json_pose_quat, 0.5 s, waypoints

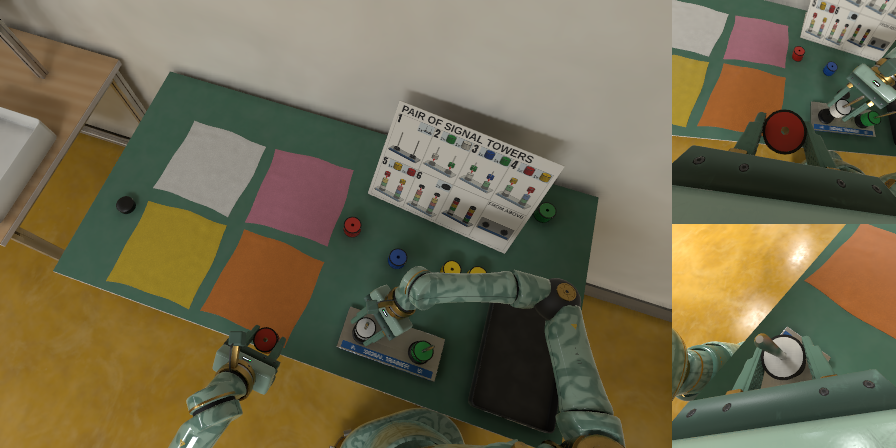R 453 58 924, -16 63 -76, 97 24 0, 49. L 478 264 1075, 51 -43 -75, -65 -76 0, 49. Base. Camera 342 155 2005, 34 -10 -94, -28 -96 0
{"right": {"position": [0.453, 0.058, 0.924], "rotation": [0.274, -0.578, -0.737, -0.215], "gripper": 0.049}, "left": {"position": [0.478, 0.264, 1.075], "rotation": [0.124, 0.877, -0.322, 0.334], "gripper": 0.049}, "base": [0.000, 0.000, 0.000]}

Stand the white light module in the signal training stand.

{"right": {"position": [0.454, 0.057, 0.881], "rotation": [0.273, -0.579, -0.737, -0.216], "gripper": 0.043}, "left": {"gripper": 0.044}}
